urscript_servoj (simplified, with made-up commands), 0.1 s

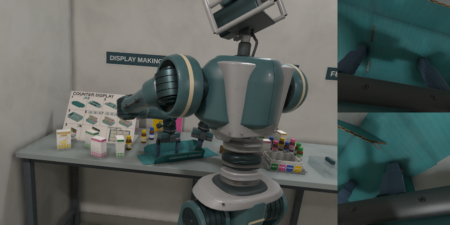R joints 83 38 -115 95 -93 52 -93, 447 -149 21, 0 18 -98, -49 -86 -15, 0. L joints 67 12 -92 75 70 -78 68, 470 20 14, -1 0 -100, 5 -100 0, 97. Torso joints 489. Base. Camera -551 519 482, 88 -42 -21, -42 -91 7
right: servoj([1.4411, 0.6589, -2.0082, 1.6544, -1.6238, 0.9161, -1.6297])
right: rq_move(255)
left: servoj([1.1641, 0.2156, -1.6044, 1.3041, 1.2183, -1.3598, 1.1837])
left: rq_move(29)
set_torso([0.489])
set_base([0.000, 0.000, 0.0000])

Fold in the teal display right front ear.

right: servoj([1.4126, 0.6662, -1.9831, 1.6666, -1.6044, 0.8680, -1.6443])
right: rq_move(254)
left: servoj([1.1530, 0.2042, -1.6153, 1.2741, 1.2112, -1.3554, 1.1852])
left: rq_move(28)
set_base([0.000, 0.000, -0.0003])
